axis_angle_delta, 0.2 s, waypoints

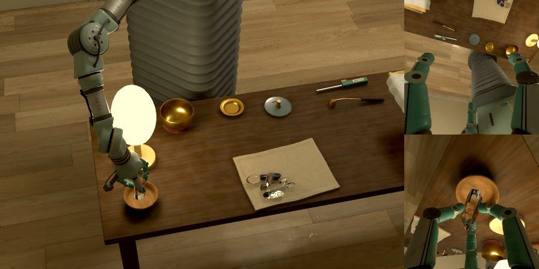R 283 -672 794, 20 20 -96, -85 53 -6, 29, tips 0 -23 146, 19 10 145, -20 11 146. L 452 -28 1319, 0 0 -100, 0 -100 0, 142, tips 0 82 147, 71 -41 147, -71 -41 147. Camera 993 -1454 2244, -34 55 -76, 84 54 1

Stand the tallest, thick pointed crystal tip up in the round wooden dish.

right position: 0.0 0.0 0.0; gripper: 1.4; thumb: 0.0 1.3 -0.6; index: -1.1 -0.9 -0.7; middle: 1.1 -1.1 -0.7
left position: 0.0 0.0 0.0; rotation: -0.86 -0.50 0.12 0.1
